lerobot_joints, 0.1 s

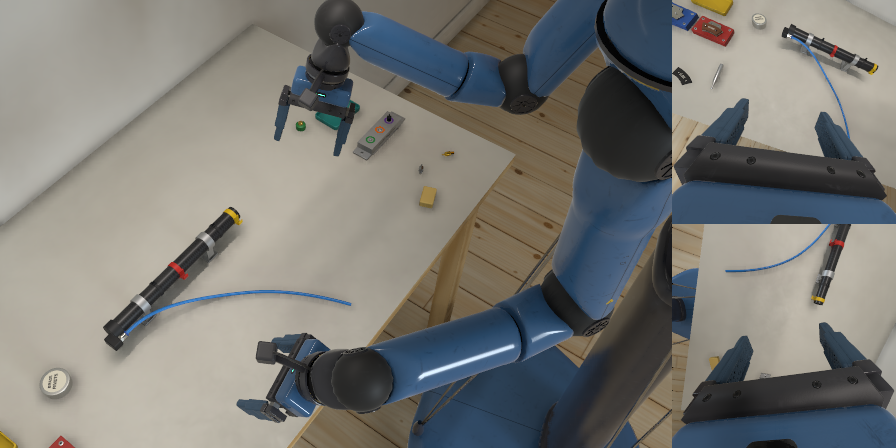R joints -20 18 100 11 -104 100, 532 -5 259, 15 26 -95, 95 22 21, 94. L joints 45 -12 114 36 -74 131, 431 394 193, 69 -9 -71, -6 -100 7, 94. Torso joints 845. Base. Camera 166 757 1170, 23 -54 -81, -93 -38 -1
{"right_j1.pos": -19.9, "right_j2.pos": 17.8, "right_j3.pos": 100.5, "right_j4.pos": 11.5, "right_j5.pos": -104.3, "right_j6.pos": 100.0, "right_grip.pos": 100, "left_j1.pos": 45.4, "left_j2.pos": -12.3, "left_j3.pos": 113.8, "left_j4.pos": 35.5, "left_j5.pos": -74.2, "left_j6.pos": 131.0, "left_grip.pos": 100, "t1.pos": 845.0, "forward.pos": 0.0, "left.pos": 0.0, "turn_left.pos": 0.0}

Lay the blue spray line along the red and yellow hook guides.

{"right_j1.pos": -19.8, "right_j2.pos": 17.4, "right_j3.pos": 101.3, "right_j4.pos": 11.6, "right_j5.pos": -104.6, "right_j6.pos": 100.0, "right_grip.pos": 100, "left_j1.pos": 45.5, "left_j2.pos": -12.8, "left_j3.pos": 114.4, "left_j4.pos": 35.6, "left_j5.pos": -74.2, "left_j6.pos": 130.9, "left_grip.pos": 100, "t1.pos": 845.0, "forward.pos": 11.0, "left.pos": 9.6, "turn_left.pos": 0.0}
